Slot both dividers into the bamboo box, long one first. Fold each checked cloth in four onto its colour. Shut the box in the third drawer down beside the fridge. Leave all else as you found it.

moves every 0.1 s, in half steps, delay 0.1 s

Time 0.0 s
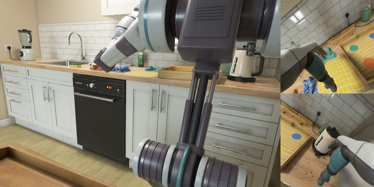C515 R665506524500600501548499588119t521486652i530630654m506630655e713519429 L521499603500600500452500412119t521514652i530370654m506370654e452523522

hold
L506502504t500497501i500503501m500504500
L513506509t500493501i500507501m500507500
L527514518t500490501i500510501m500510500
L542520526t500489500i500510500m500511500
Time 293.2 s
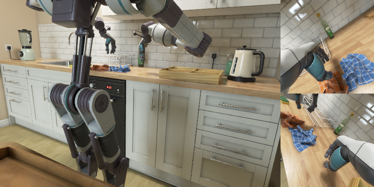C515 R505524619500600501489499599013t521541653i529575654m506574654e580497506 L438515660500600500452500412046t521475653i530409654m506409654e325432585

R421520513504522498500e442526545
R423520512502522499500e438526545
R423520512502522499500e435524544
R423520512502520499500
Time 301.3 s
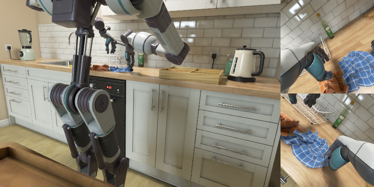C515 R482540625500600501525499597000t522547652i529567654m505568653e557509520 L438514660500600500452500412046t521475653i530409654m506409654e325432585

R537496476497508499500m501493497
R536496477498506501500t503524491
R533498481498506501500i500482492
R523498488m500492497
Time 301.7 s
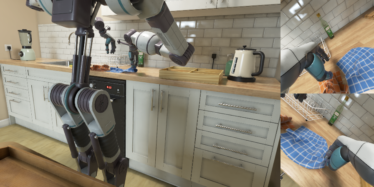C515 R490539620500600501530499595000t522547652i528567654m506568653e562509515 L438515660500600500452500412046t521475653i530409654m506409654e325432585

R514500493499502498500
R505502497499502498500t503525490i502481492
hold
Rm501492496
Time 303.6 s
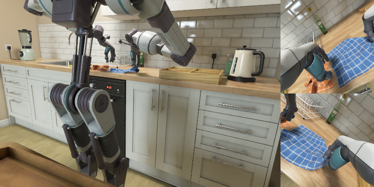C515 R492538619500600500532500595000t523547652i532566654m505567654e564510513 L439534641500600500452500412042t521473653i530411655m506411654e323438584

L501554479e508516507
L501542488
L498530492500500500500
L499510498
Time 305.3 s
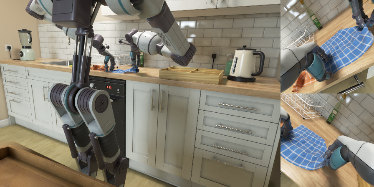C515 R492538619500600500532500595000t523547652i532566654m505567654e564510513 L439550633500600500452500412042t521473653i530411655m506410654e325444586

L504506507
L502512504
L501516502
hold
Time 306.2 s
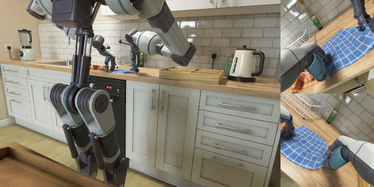C515 R492538619500600500532500595000t523547652i532566654m505567654e564510513 L440550635501600500452501412041t521473653i530412655m506412654e326444587

Lt501494500i500505500m500504500
Li500506500m500505500
Lt500495500i500505500m500504500
Lt500495500i500505500m500504501
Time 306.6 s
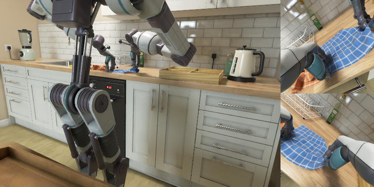C515 R492538619500600500532500595000t523547652i532566654m505567654e564510513 L441550635501600500452501412031t521469653i529418655m506418654e326444587

Lt500495500i500505500m500504501
Lt501495500i500505500m500504500
Lt501495500i500506500m500505500
Lt501494500i500506500m500504500
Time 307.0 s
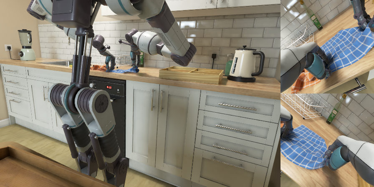C515 R492538619500600500532500595000t523547652i532566654m505567654e564510513 L441550635501600500452501412022t521465653i529423655m506423654e326444587

Lt500494500i500506500m500504501
Lt500494500i501506500m500504501
Lt500494500i501506500m500504501
Lt500494500i500506500m500505500
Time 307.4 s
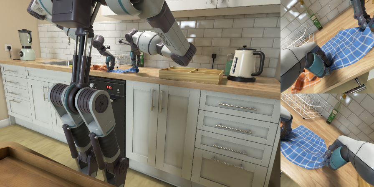C515 R492538619500600500532500595000t523547652i532566654m505567654e564510513 L441550635501600500452501412009t521459654i530430655m506429654e326444587

Lt500494500i500506500m500505500
Lt500493499m500505500
Lt500498499i500501499m500505500
Lm500505500
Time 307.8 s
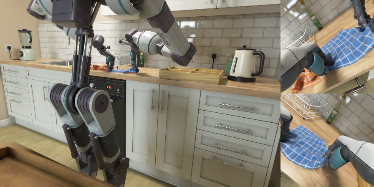C515 R492538619500600500532500595000t523547652i532566654m505567654e564510513 L441550635501600500452501412001t521456654i530434656m506435655e326444587

Lt501492498i500507498m500501499
Lt502481495i499514496m500503498
Lt503471490i499520493m500506496
Lt504468487i498521490m501508495
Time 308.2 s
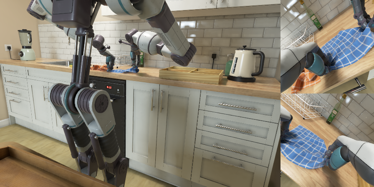C515 R492538619500600500532500595000t523547652i532566654m505567654e564510513 L441550635501600500452501412000t521455654i530436655m506436654e326444587

Lt504468487i497521491m501509496
Li495519491
hold
hold
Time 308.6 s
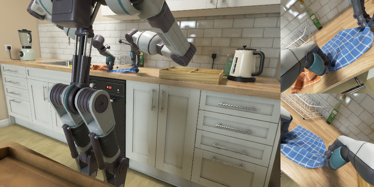C515 R492538619500600500532500595000t523547652i532566654m505567654e564510513 L441550635500600500452500412000t520453654i531437655m506437654e326444587

hold
hold
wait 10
R503498501 L500508504
R508494498500502500500 L503496505
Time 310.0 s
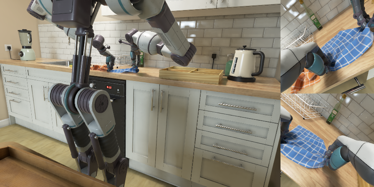C515 R492538619500600500532500595000t523547652i532566654m505567654e564510513 L441550635501600500452500412000t520453653i530437655m506437654e326444587

R515484494500506500500e512490496 L511474508e505484504
R520476490500508500500e516486496 L518452509e506476504
R524472485500508500500 L522438507e506474504
R526476485498506501500 L522440507
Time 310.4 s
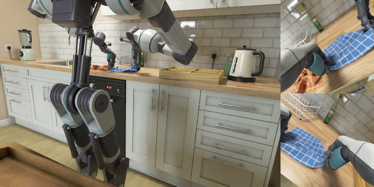C515 R496534617500600501536499593000t523547652i532566654m505567654e566508513 L443543637501600500452500412000t520453653i530437655m506437654e327441588

R527470491500506500500 L526440511
R529466496502508499500 L529444512502500499500
R532462501502506499500 L532446515504500498500
R536456504503506496500 L535446516504500498500e521476514
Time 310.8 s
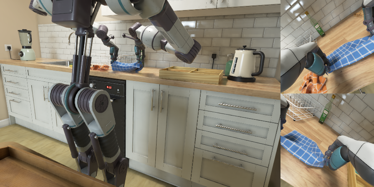C515 R502527615500600502541498591000t522547652i532566654m505567654e569506511 L449530639501600501452502412000t520453653i530437655m506437654e329437589

R539454505503506496500 L539448514504500498500
R539452507505504497500 L539448514505500497500
R540450509505504497500e521470498 L539450516505500497500
R540452509505504497500e521470501 L538450517505500497500
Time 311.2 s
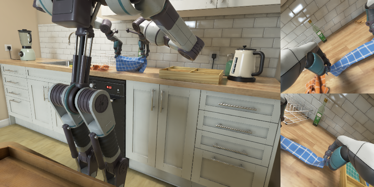C515 R510516617502600505544494590000t522547652i532566654m505567654e573501511 L457518642503600505452505412000t520453653i530437655m506437654e333433592

R540454513505504497500e518474500 L540452518505500497500
R539462514505504497500e515478499 L542458521505500497500
R544462520505504497500 L543462527507500496500
R546472524505504497500 L544470529507500496500
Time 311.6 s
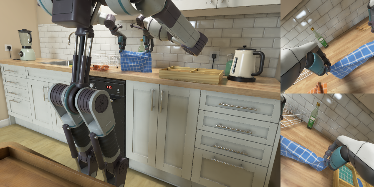C515 R519506620505599509546490588000t522547652i532566654m505567654e577495511 L466508647505599509452510413000t520453653i530437655m506437654e339429595

R546482528507502496500 L543478532507500496500e540488520
R547482534509500495500 L546482537507500496500e544486520
R551486539509500495500 L550486540507500496500
R550488542509500495500 L550488542509500495500
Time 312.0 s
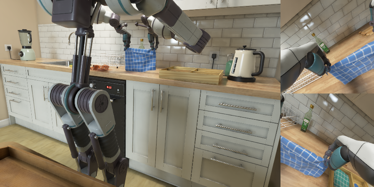C515 R529501627508599514547484587000t522547652i532566654m505567654e580492510 L476503654507599513453515413000t520453653i530437655m506437654e348426599

R550498540507500496500 L548496541509500495500
R550496540507500496500 L548494541509500495500e546502519
R550494540509500495500e510488497 L548490541509500495500e545498517
R546494537509500495500e508488498 L544492538509500495500e541500515
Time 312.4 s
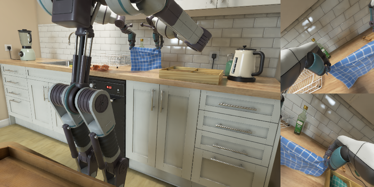C515 R542499637511597519547478586000t522547652i532566655m505567654e582489510 L488501665511598519453522415000t520453653i530437655m506437654e360426605

R534496527507500496500 L532496528507500496500
R520498517 L520496517
R508500507 L506500508
R501500502502500499500
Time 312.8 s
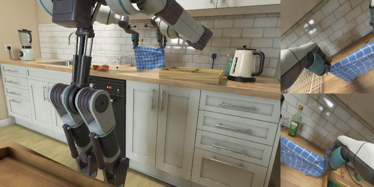C515 R547499642512597522546475585000t522547652i532566655m505567654e582488510 L494500669512597522453525415000t520453653i530437655m506437654e365426606

hold
hold
hold
hold
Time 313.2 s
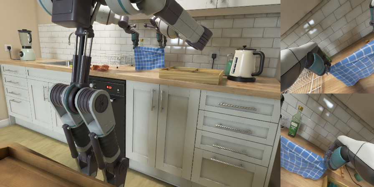C515 R547499642513597523546474585000t522547652i532566655m505567654e582488510 L493500669512597522454526415000t520453653i530437655m506437654e365426606

hold
hold
R499502498
hold
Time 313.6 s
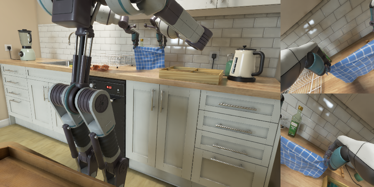C515 R547499642513597523546474585000t522547652i532566655m505567654e583488510 L493500669512597522454526415000t520453653i530437655m506437654e365426606

hold
hold
L500500500
hold
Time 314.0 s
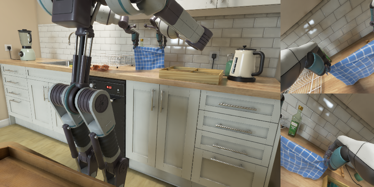C515 R547499642513597523546474585000t522547652i532566655m505567654e583488510 L493500669512597522454526415000t520453653i530437655m506437654e365426606

hold
hold
hold
hold
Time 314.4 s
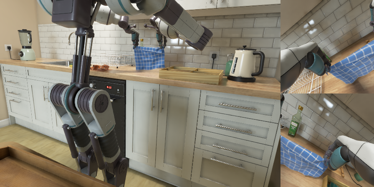C515 R547499642513597523546474585000t522547652i532566655m505567654e583488510 L493500669512597522454526415000t520453653i530437655m506437654e365426606

hold
hold
hold
hold
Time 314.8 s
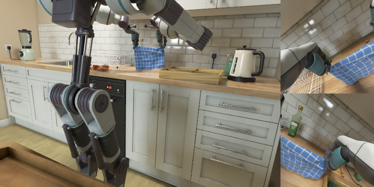C515 R547499642513597523546474585000t522547652i532566655m505567654e583488510 L493500669512597522454526415000t520453653i530437655m506437654e365426606

R497502495 L496502493
R493504486498500501500 L493504486498500501500
R486508473496500502500 L485508474496500502500
R480512465495500503500 L480510465495500503500
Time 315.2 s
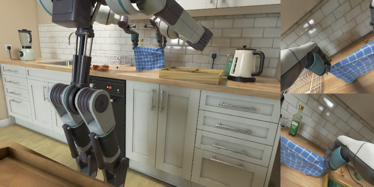C515 R545500639512597522546475585000t522547652i532566655m505567654e583489508 L492501666512597521453524415000t520453653i530437655m506437654e363427606

R477524460493500504500 L477524460495500503500e481502494
R477536460493500504500 L479536459495500503500
R479546459493500504500e506520477 L477546460493500504500
R480546461495500503500e506518477 L478546462493500504500
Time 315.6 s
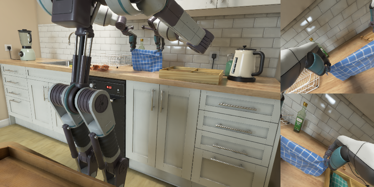C515 R541506631510598518547480586000t522547652i532566655m505567654e583492505 L487507658510598518453521414000t520453653i530437655m506437654e360428605

R478546462495500503500 L481546463495500503500
R478546462493500504500 L480548461493500504500
R478546462493500504500 L477548460493500504500
R478548462493500504500 L478546462493500504500e489512497
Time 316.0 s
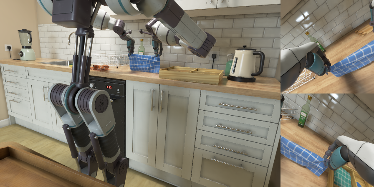C515 R536516622508599514547484587000t522547652i532566655m505567654e584497500 L483517650508599513453515413000t520453653i530437655m506437654e356432604

R478548462493500504500 L478550462493500504500e492510497
R478548462491500505500 L481550463493500504500
R480548461491500505500 L479548464491500505500
R481550463491500505500e499516480 L479548464490500507500
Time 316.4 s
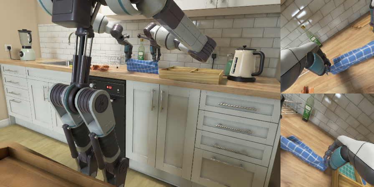C515 R532526614505600509548490587000t522547652i532566654m505567654e584502495 L478528641505600508452510413000t520453653i530437655m506437654e354435603

R479548464489500505500 L479550464490500507500
R479548464489500505500 L481548463491500505500
R482544464493500504500 L480544465493500504500e495512498
R482538464495500503500 L480538465495500503500e494510496
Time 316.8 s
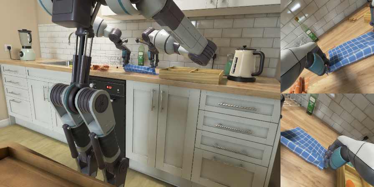C515 R527537605501600502548498588000t522547652i532566654m505567654e583506491 L473538633501600502452502412000t520453653i530437655m506437654e353439603

R482528469 L484528468e491510496
R483522471 L485522472
R486516478 L488518477
R494510488 L493510486
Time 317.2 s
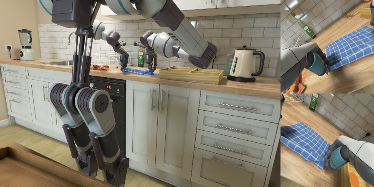C515 R523543598500600500548500588000t522547652i532566654m505567654e583510486 L470544626500600500452500412000t520453653i530437655m506437654e351441602

R497506495
hold
hold
hold
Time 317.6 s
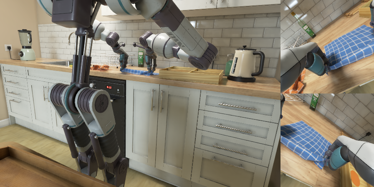C515 R523544597500600500548500588000t522547652i532566654m505567654e582511485 L469545625500600500452500412000t520453653i530437655m506437654e350442602

hold
hold
R500498500
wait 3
R500504500 L499504498
R499508498 L498508496
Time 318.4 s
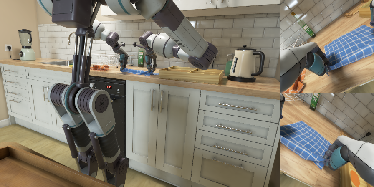C515 R523544597500600500548500588000t522547652i532566654m505567654e583511485 L469545625500600500452500412000t520453653i530437655m506437654e350442602

R497514495 L495514494
R495516491 L494518492
R495520491502500499500 L495520491
R495520491 L495518491
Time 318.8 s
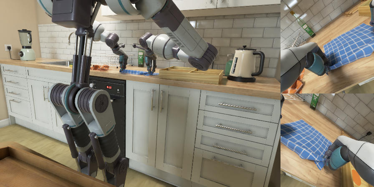C515 R522546596500600500548500588000t522547652i532566654m505567654e582512484 L468547624500600500452500412000t520453653i530437655m506437654e350444601

R496516493 L496514493
R498510496 L498512496
R499506498 L499506498
hold
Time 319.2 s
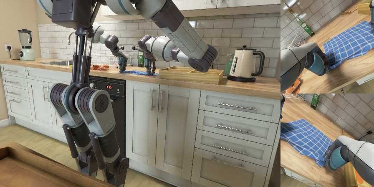C515 R521549595501600501548499588000t522547652i532566654m505567654e582514482 L468550622500600500452500412000t520453653i530437655m506437654e350446601

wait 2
Rt502520492i497486494m501496497 Lt504474490i499517493m500505497
Rt500500499i498505500m500511501 Lt502495497i500495500m500491499
Rt499476501i499528501m500525501 Lt502515500i500480501m500475502
Rt500467502i500534501m500529501 Lt502522500i502471499m500472501
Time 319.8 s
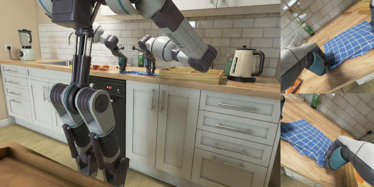C515 R521549595500600501548499588003t522547652i530568654m506573654e582514482 L468550622500600500452500412000t520452653i531435655m505431653e350446601

R502502499t500469501i500532500m500523500 L498504501t501526500i500472499
Rt500479500i500523498m500513500 Lt500514500i499478498m500488499
Rt500487499i500514498m500505500 Li498487498m501493499
Rt500491499i500505499 Lt499503501i499498500m501495500
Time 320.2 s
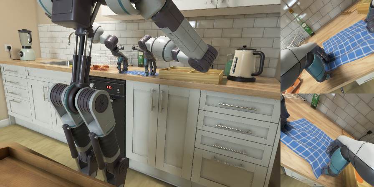C515 R521549595501600501548499588066t521515653i530603654m506600654e582514482 L468550622500600500452500412049t522476653i531405654m505408654e349446601

Ri500495501m500503500 L500502500i500505502m500498501
Rt500496499i500492501 Li500506502m500502501
Rt500506500i500496501m500499500 Lm500504500
Rt501516500i500495500m500496500 Li500503500
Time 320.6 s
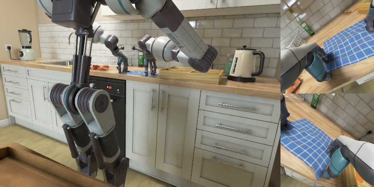C515 R521549595501600501548499588074t521508652i530604654m506601654e582514482 L468550622500600500452500412053t521477653i530404655m506404654e350446601

Rt501524499i500491500m500493499
Rt501522498i500489499m500493499 Li500502500
Rt501512499m500494499
Rt500503501i500496500m500494501
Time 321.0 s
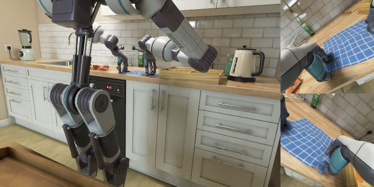C515 R521549595501600501548499588041t522532651i530594654m506593653e582514482 L468550622500600500452500412051t521478654i530407655m506407654e349446601

Rt499498502 L499504498
R499502498t499497501m500496501 Li500501499
Ri500498500m500497500 L498504496
R499502498m500497500
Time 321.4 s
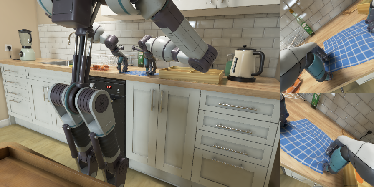C515 R521549595501600501548499588037t522533652i530592654m506588654e582514482 L468550622500600500452500412050t521477653i530407655m506407654e349446601

R499502498t500497501 Li500499500
Ri500500501 L499504498t500502500i500499501
R497502499
L498504496
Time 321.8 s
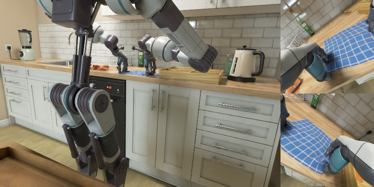C515 R521549594501600501548499588037t522531653i530591654m506586654e582514482 L467550622500600500452500412049t521476653i530407654m506407654e349446601

R499504498t500499500m500499500 Lt500502500
R499504498e504496500 L499504498
R499504498 L499504498e504494503
R499504498
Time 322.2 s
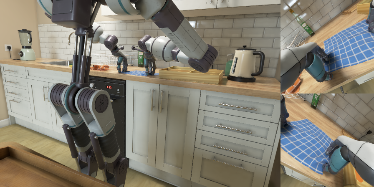C515 R521549594501600501548499588037t521530653i530591655m506585654e582513482 L467550621500600500452500412050t521477653i530407655m506407654e349446601

L499504498
R499504498 L498504496
hold
R499504498
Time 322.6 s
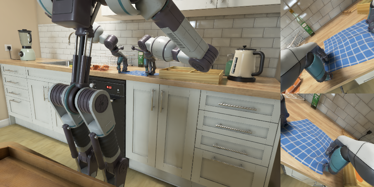C515 R521549594501600501548499588037t521530653i530592655m506585654e582513482 L467550621500600500452501412051t521478653i530407655m506407654e349445601

L499504498i501500499
R499504498 L498504496
hold
R497504499
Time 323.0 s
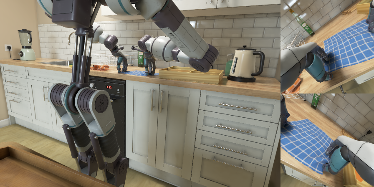C515 R520549593501600501548499588037t521530653i530592655m506585654e582513482 L467550621500600500452500412050t521477653i530407654m506407654e349445601

L499504498
Li499500500
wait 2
R500498500t500498500m500501500 L500498500t500506500i500496500m500496500
R500490500t500494501i500502500m500506501 L501490502t500507500
R501476502t500491501i500505500m500511501 L503476505t500505500
